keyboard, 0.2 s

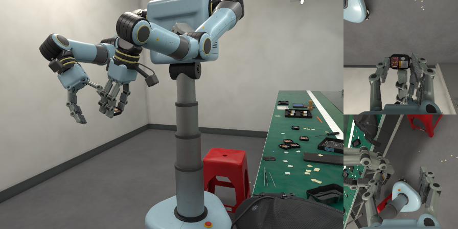R -223 118 652, 51 81 -28, -86 48 -17, 76. L -172 115 659, -36 91 21, -49 1 -87, 45. Camera 354, -1 20 98, 100 5 0

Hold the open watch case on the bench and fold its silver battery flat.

R> a9 r13 w7 k1 l1 L> x9
